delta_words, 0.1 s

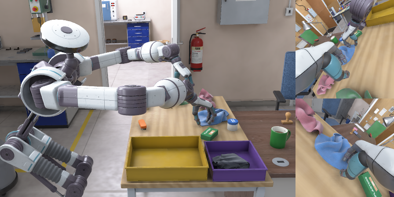R 292 732 1476, 6 100 2, 97 -7 23, 35, tips 22 31 153, 30 85 155, 6 86 154. L 197 612 1685, 0 100 -1, -70 1 72, 35, tips 21 -30 153, 30 -85 155, 6 -86 155. Base. Camera 757, -1 37 93, 100 3 0

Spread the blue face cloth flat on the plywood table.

R down 5 close 1t500499500i500500500m500500500 L right 0t500500500i500500500m500500500 B500500500
